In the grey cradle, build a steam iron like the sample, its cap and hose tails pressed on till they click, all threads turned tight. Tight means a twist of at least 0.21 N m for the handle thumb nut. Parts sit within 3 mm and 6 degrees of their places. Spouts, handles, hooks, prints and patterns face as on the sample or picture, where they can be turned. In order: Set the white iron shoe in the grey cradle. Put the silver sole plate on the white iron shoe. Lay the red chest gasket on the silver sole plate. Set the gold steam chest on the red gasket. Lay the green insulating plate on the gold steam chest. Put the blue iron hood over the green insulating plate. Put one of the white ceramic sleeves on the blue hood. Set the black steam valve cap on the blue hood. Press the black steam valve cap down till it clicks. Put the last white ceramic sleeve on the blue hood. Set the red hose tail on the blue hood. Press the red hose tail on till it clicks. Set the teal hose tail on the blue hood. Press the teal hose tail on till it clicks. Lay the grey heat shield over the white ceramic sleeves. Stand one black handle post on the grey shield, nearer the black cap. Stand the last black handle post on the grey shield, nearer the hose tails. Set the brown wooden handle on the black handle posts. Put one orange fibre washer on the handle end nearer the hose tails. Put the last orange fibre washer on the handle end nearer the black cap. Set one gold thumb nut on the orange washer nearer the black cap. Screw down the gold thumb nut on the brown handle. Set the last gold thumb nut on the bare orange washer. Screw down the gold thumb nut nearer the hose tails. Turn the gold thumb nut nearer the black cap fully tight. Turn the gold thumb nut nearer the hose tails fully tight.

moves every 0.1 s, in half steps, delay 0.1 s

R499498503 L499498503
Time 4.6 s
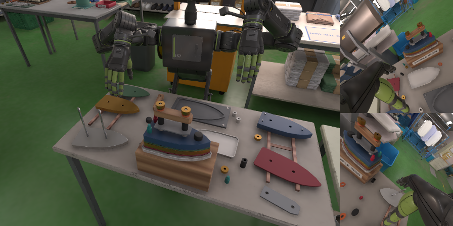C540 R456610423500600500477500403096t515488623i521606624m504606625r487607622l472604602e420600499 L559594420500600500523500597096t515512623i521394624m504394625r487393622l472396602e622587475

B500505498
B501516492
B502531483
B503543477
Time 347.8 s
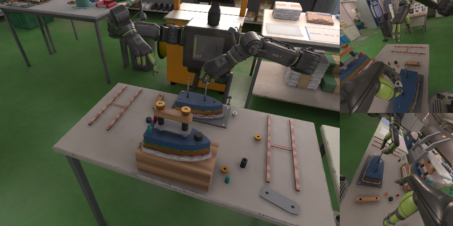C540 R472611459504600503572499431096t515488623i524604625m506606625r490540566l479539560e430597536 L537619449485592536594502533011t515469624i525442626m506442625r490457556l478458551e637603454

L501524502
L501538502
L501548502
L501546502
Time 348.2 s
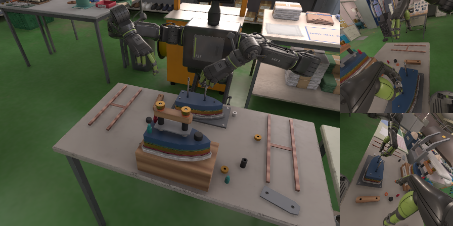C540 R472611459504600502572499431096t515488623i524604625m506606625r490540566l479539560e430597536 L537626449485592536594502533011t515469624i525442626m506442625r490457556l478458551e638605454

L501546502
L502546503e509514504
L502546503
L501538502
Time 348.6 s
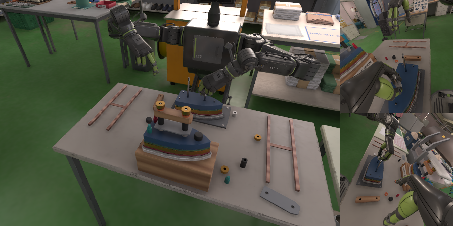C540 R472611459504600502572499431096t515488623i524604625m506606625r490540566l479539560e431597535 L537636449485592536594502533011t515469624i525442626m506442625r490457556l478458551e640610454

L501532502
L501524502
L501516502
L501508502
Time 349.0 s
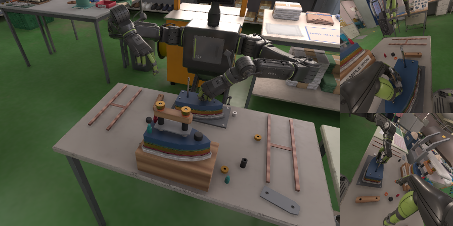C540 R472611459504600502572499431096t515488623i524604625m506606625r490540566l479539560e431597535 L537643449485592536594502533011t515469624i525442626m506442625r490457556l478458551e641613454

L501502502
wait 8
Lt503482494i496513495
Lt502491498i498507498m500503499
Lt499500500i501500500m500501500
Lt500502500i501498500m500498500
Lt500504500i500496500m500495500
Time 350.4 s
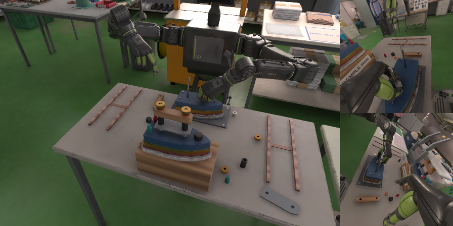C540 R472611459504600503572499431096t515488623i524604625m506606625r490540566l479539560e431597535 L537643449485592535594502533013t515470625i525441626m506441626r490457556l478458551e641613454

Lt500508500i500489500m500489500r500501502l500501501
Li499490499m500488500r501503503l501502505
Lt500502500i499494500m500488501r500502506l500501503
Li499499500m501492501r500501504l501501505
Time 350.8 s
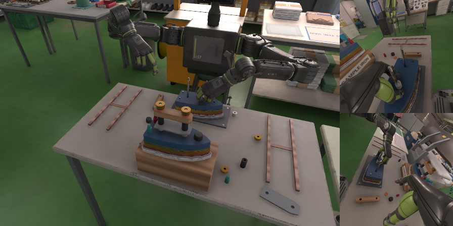C540 R472611459504600502572499431096t515488623i524604625m506606625r490540566l479539560e431597535 L537644449485592536594502533030t515477625i524431625m506432624r490459558l478460554e641613454

Ll500501504
Lr500500502
Lm500498501r500500502l501501502
Lm500499501r500500502
Lm500500501r500500502l501500501
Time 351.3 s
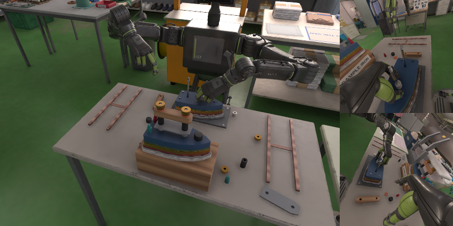C540 R472611459504600502572499431096t515488623i524604625m506606625r490540566l479539560e431597535 L537644449485592535594502533031t515476625i524431626m507428625r490460564l479461559e641613455

Lr500500502l500500501
Lm500501501r500500502
Lm500501501
Lm500502501
hold
Lm499502500
Lm499502500
hold
Lm500502500
hold
Lm500502500
Lm500502499
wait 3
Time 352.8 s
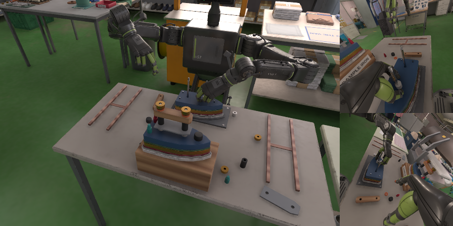C540 R472611459504600503572499431096t515488623i524604625m506606625r490540566l479539560e431597535 L537644449485592535594502533029t515476625i524431626m506432625r490460566l479461560e641613455

hold
Lm499500500
hold
Lm499499501
Lm500499501
hold
Lm500498501
Lm500498501
hold
hold
hold
Lm501497501
hold
hold
Lm500497501
hold
hold
Lm500497501
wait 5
Lm499497501
hold
Rt500506501i500497500m500496500
R501508495500496500500t500517501i500488500m500488500 L501488502m500497501
R502518483498492501500t500516501m500488500 L500472500
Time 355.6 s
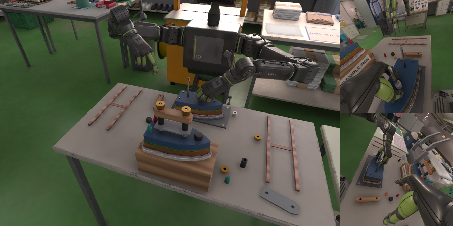C540 R472611459504600502572499431095t515492624i523601626m506604625r490540566l479539560e431597535 L537643449485592536594502533030t515476625i524431626m506431625r490460566l479461560e641613454

R503536466498486501500t500513500i500493499m500488500e506510475 L498448501m501500500
R505550453497480502500t500514500i500491499m500488500e512516461 L499428503m500502500
R505564441497474502500t500508500i500488500m500488500e521520448 L501412502
R505574432497470502500t500508500i500488500m500488500 L503402501m500502500
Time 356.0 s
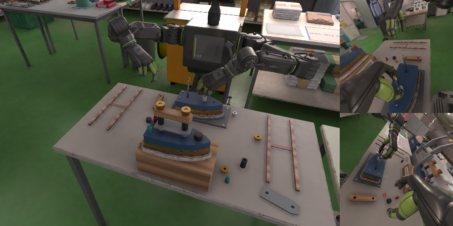C540 R473620451502600501580499440061t515511624i523587625m506587625r490540566l479539560e432600530 L537631449485592535594502533030t515476625i524431626m506430626r490460566l479461560e640608454

R505578432495472503500t500504500i501500500m500499500 L517406493497504499500
R506584439495474503500t499500500i500498500m500498500 L535422480492508498500
R504584456497480502500t500501500i500498500m500498500 L559452466488510495500
R504576475498488501500i500498500m500498500 L577478453483514494500e530492515
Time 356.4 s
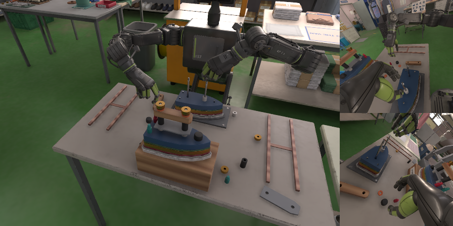C540 R474638436501600500591499458051t515515624i524581625m506581625r490540566l479539560e439607516 L542614445488594532596502530029t515476625i524431626m506431626r490460566l479461560e638601454

R503560489498494501500t500504500i500499500m500499500 L585492448481516495500
R501542497t500501500i500498500m500498500 L587494447481516495500
R501520502t500504500i500497500l500500499 L587496447481516495500
R499504503t500499500i500498500l501500500 L586496445481516495500
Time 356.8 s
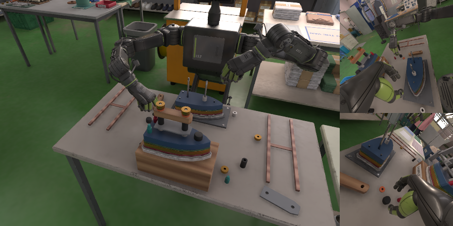C540 R474650434500600499592500462045t515517624i524578625m506578625r490540566l479539560e441614513 L560612433494598520598502518029t515476625i524431626m506431626r490460566l479461560e645601458

L578496452483514494500
L566496459484512496500
L551496468486510496500e512496509
L535496480492506498500
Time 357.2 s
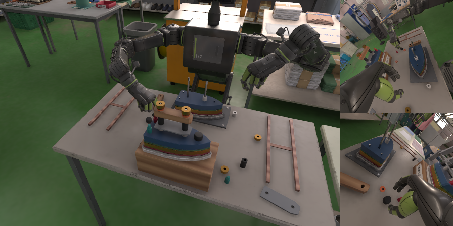C540 R474651434500600499592500462045t515517624i524577625m506577625r490540566l479539560e441614513 L577612422498600508600501508029t515476625i524431626m506431626r490460566l479461560e649603460

L517496493496504498500
L504498500
hold
hold
hold
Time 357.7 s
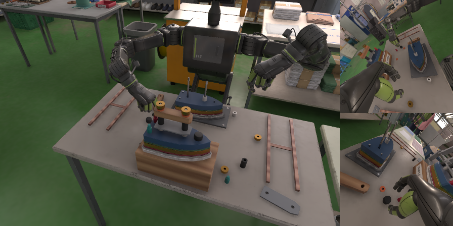C540 R474651434500600499592500462045t515517624i524577625m506577625r490540566l479539560e441614513 L580612420499600505600500506029t515476625i524431626m506431626r490460566l479461560e650602461

R499512503t500501500i500498500m500498500
R499526503t500504500l500500499
R499536503t500501500i500499500m501500500l499500500
R499538503498502501500m500499500e496510505
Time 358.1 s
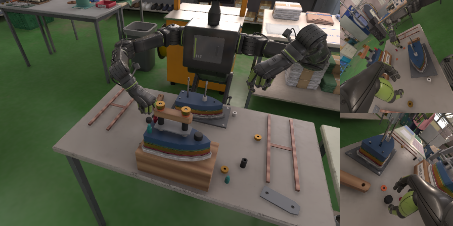C540 R474654434500600499592500462041t515519624i524575625m506575625r490540566l479539559e441615513 L580612420499600505600500506029t515476625i524431626m506431626r490460566l479461560e650602461

R499534503e497508502
R499524503l501500500
R499516503
R499506503m500501500
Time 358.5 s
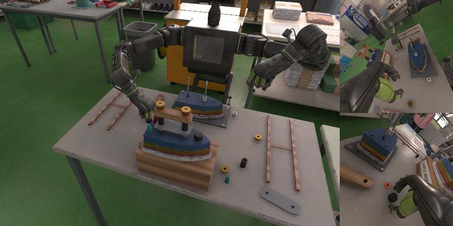C540 R474661434500600498592500461042t515518624i524575625m506575625r490540566l479539560e440618514 L580612420499600505600500506029t515476625i524431626m506431626r490460566l479461560e650602461

hold
R501498502
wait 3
Rt500505500i500495500m500495500
hold
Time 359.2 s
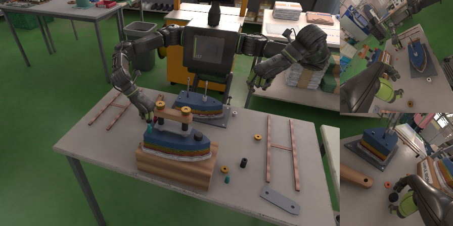C540 R474662434499600498592500461042t515518624i524575625m506576625r490540566l479539560e440619514 L580612420499600505600500506029t515476625i524431626m506431626r490460566l479461560e650602461

Ri500495500m500495500
Rt500504500i500495500m500495500
Rt500504500i500495500m500495500
Rt500504500i500495500m500495500
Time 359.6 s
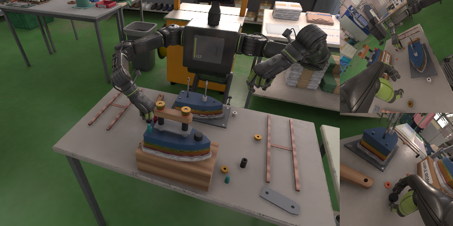C540 R474662434500600498592500461030t515524624i524568625m506569625r490540566l479539560e440619514 L580612420499600505600500506029t515476625i524431626m506431626r490460566l479461560e650602461

Rt500504500i500495500m500495500
Rt500504500i500495500m500495500
Rt500499500i500499500m500495500
Rt500504499i500498499m500499499
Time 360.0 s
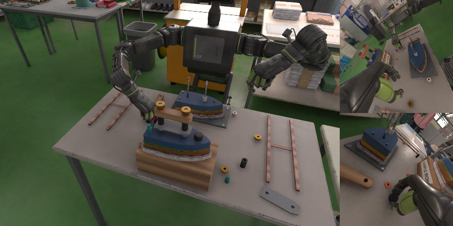C540 R474662434500600498592500461022t515526625i524564626m506563626r490540566l479539560e440619514 L580612420499600505600500506029t515476625i524431626m506431626r490460566l479461560e650602461

Rt501513497i499494498m500496498r500501498l500501498
Rt502521494i499491497m500493496r500500497l500500497
Rt501516496i499492498m500494498r500500497
Ri499491498m500493498r500500497l501500497
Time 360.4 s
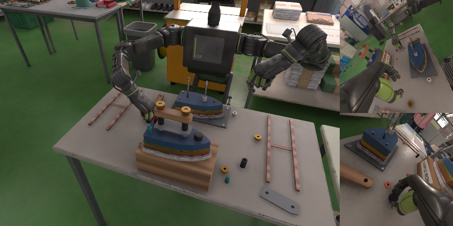C540 R474662434499600498592500461019t515529624i524563625m506563625r490540564l479539557e440619514 L580612420499600505600500506029t515476625i524431626m506431626r490460566l479461560e650602461

Rt502515496r500500497
Rt502516496m499492497r500500497l501501498
Rt502517495i498491497r500500497l500500498
R499490503l500500498
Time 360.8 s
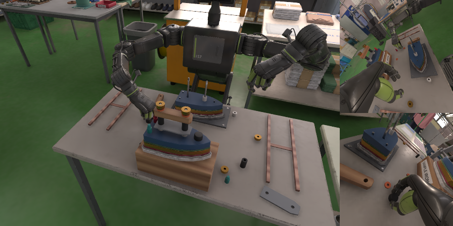C540 R474662434500600498592500461019t515528624i525562626m506562625r491540560l479540555e440619514 L580612420499600505600500506029t515476625i524431626m506431626r490460566l479461560e650602461

R499476503t502518495r500501497l500500498
R501456502l500501498
R501436502m500492496
R503416501500498500500t503519494i498490496r499501499l500501499
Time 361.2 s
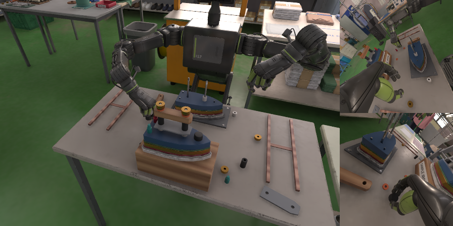C540 R474656434500600498592500461019t515529624i524562626m506562625r491541557l479540552e440617514 L580612420500600505600500506029t515476625i524431626m506431626r490460566l479461560e650602461

R507402500500496500500l500501499
R515396498500494500500e523448475
R525396495500490500500t502520494i498489497m500492497r500502499e532440472
R539402491500482500500
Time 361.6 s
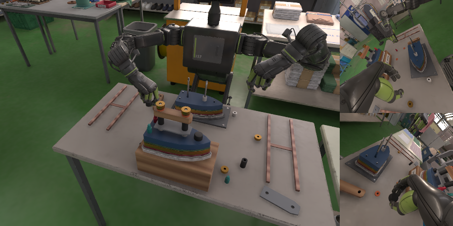C540 R476635433500600498593500464019t515528624i524563625m506562625r490542556l478541551e443608511 L580612420500600505600500506029t515476625i524431626m506431626r490460566l479461560e650602461

R557414487500476500500t502521493
R572432484500470500500m500491496
R580450483501466502500
R586462489501466502500
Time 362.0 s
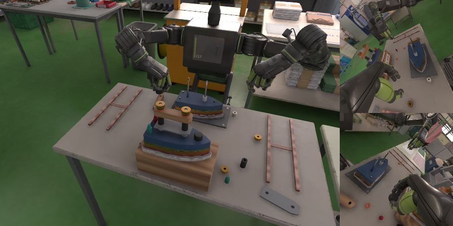C540 R489618430500600499599500483018t515529624i524563626m506562625r490543556l478541551e456597502 L580612420500600505600500506029t515476625i524431626m506431626r490460566l479461560e650602461

R591468498500464500500
R593468508500464500500
R593470517500466500500
R595470528500466500500e566474487
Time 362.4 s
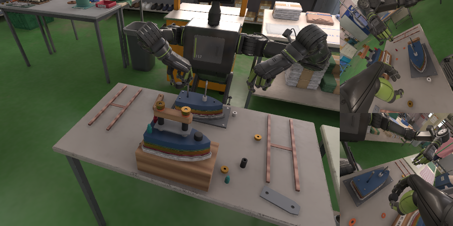C540 R509611429500600499600500510018t515529624i524563626m506562625r490543556l478541551e475591492 L580612420499600505600500506029t515476625i524431626m506431626r490460566l479461560e650602461

R595472535500468500500e555470495
R593478541500468500500e548472500
R593488545500470500500e538484498
R588508544500472500500
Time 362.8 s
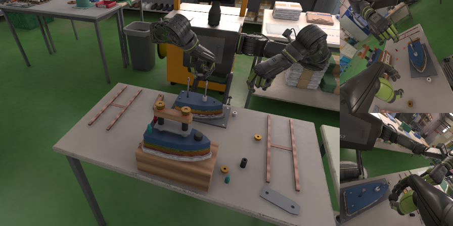C540 R530606437499600499594501534018t515529624i524563626m506562625r490543556l478541551e487585491 L580612420499600505600500506029t515476625i524431626m506431626r490460566l479461560e650602461

R577538541500474500500e510514494
R561566534500480500500e496522493 L498498501
R539586523501488497500e482536490
R521592513501492497500e481542491
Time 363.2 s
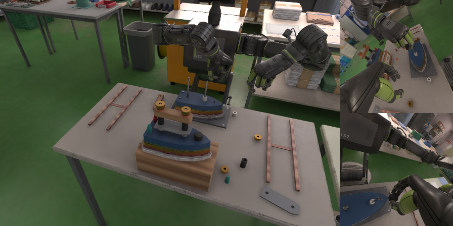C540 R546617444499600499587502549018t515529624i524563626m506562625r490543556l478541551e490587490 L580612420499600505600500506029t515476625i524431626m506431626r490460566l479461560e650602461

R508584507e482544492
R503564505
R500542504
R499522503
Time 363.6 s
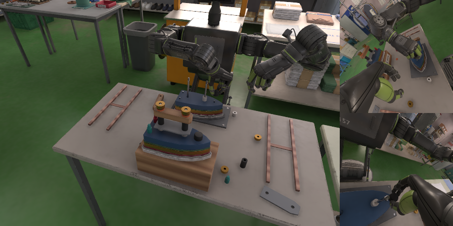C540 R549633445500600499586501552018t515529624i524563626m506562625r490543556l478541551e486596488 L580612420499600505600500506029t515476625i524431626m506431626r490460566l479461560e650602461

R498510501
R498502501
hold
hold
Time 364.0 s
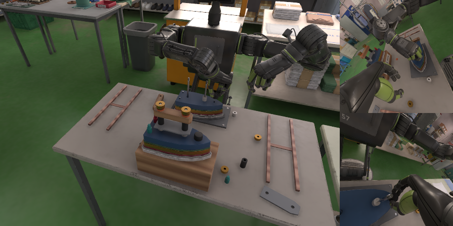C540 R549636445500600499586501552018t515529624i524563626m506562625r490543556l478541551e485598487 L580612420499600505600500506029t515476625i524431626m506431626r490460566l479461560e650602461

hold
hold
hold
Rt501520493i498488495
R498498504
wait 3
